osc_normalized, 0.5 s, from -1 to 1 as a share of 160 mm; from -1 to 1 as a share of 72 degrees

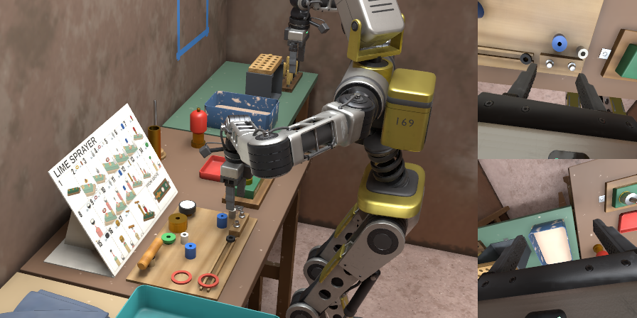R 312 -346 280, 0 0 -100, 0 100 0, 110. L 324 247 102, 0 -1 -100, -7 -100 1, 64. Base. Camera -106 1689 1021, 25 -85 -47, -95 -30 4

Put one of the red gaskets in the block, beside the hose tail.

[0.000, 0.000, 0.000, 0.000, 0.000, 0.000, -1.00, -0.044, 0.611, -0.086, 0.001, -0.001, 0.276, -0.17, 0.000, 0.000, 0.000]
